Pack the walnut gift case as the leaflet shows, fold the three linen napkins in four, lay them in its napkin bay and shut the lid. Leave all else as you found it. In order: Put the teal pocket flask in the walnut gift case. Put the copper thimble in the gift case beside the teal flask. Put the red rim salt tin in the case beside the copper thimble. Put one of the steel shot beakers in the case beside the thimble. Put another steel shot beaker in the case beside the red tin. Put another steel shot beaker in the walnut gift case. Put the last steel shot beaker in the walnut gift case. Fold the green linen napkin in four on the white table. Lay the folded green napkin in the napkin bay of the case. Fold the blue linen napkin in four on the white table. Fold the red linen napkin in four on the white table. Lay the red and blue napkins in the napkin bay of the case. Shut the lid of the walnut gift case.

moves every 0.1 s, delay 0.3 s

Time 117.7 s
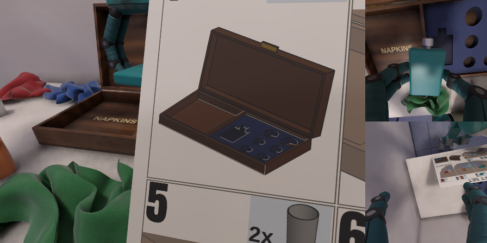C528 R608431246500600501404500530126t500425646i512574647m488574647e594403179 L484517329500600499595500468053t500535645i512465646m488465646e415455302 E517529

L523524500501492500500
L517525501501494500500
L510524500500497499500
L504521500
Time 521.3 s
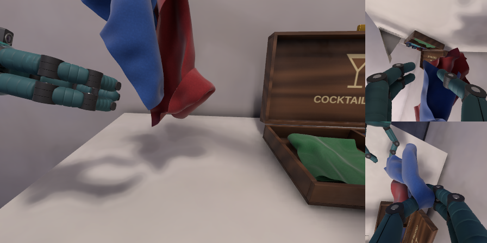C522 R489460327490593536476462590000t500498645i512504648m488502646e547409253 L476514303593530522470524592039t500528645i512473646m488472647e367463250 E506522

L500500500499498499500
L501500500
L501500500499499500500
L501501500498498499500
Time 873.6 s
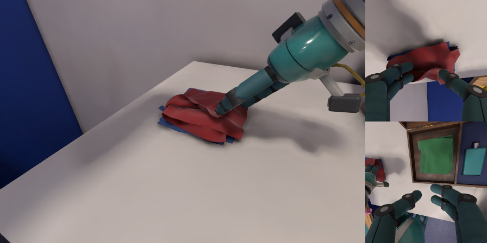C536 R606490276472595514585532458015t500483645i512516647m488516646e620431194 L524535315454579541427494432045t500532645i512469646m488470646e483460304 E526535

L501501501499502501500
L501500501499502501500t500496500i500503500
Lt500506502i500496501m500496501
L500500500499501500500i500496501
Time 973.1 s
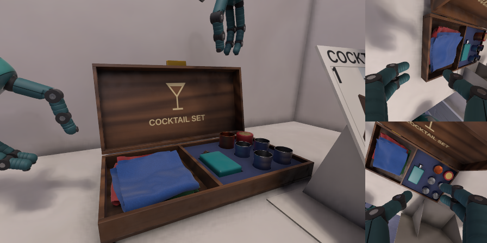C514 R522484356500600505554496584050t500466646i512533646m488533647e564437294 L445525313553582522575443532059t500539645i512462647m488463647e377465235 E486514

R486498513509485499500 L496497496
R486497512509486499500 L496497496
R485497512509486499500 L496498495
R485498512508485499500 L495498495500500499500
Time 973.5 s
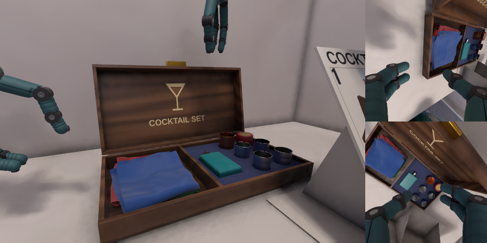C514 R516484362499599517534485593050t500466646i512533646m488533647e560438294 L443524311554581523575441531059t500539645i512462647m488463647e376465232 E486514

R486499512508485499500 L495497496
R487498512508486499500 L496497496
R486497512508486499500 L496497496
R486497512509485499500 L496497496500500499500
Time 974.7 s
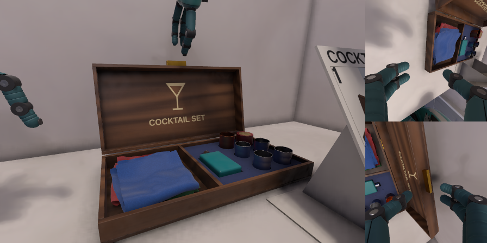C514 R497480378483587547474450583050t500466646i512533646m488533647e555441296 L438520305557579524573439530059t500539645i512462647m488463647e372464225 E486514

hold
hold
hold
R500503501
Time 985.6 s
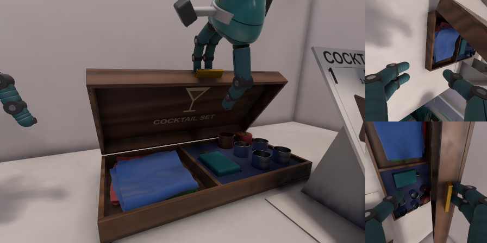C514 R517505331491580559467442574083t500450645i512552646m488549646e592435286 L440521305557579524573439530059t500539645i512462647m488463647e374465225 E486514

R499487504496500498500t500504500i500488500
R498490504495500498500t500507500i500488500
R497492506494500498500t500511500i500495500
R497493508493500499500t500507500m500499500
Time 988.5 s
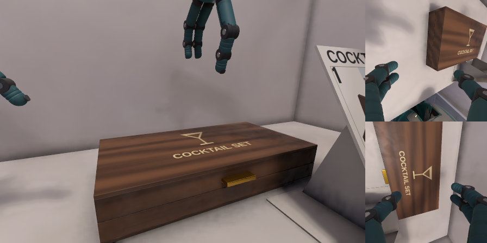C514 R510492338494595530462470588089t500446645i512552647m488552647e580432288 L434515300556580523573439531100t500559646i512442647m488442647e370461219 E486514

R499493496 L496494493
R500493496 L496493493499500501500
R500493496 L496493494
R499493496e500494496 L497495495
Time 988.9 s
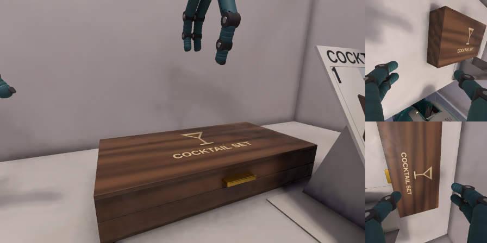C514 R509488336494595529462470588089t500446645i512552647m488553647e580431287 L432512297555580524574440531100t500559646i512442647m488442647e369459215 E486514

R499495497 L497496496
R499497498
L499499499
L500500500
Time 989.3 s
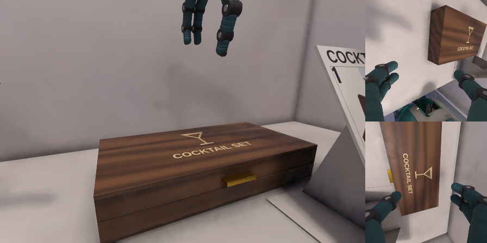C514 R509485334494595530462470588089t500446645i512552647m488553647e580429286 L431509295554581523574441531100t500559646i512442647m488442647e369458213 E486514

hold
hold
hold
hold
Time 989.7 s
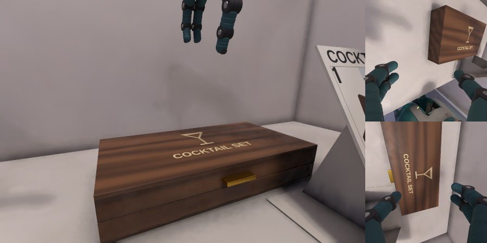C514 R509485334494595529462470588089t500446645i512552647m488553647e580428286 L431509295554581523574441531100t500559646i512442647m488442647e369458213 E486514

hold
hold
hold
hold
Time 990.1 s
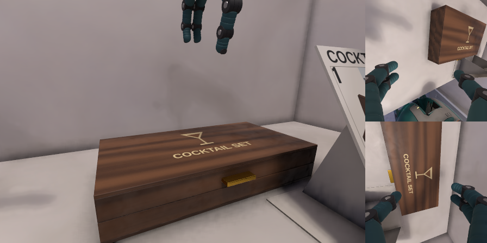C514 R509485334494595529462470588089t500446645i512552647m488553647e580429286 L431509295554581523574441531100t500559646i512442647m488442647e369458213 E486514

done
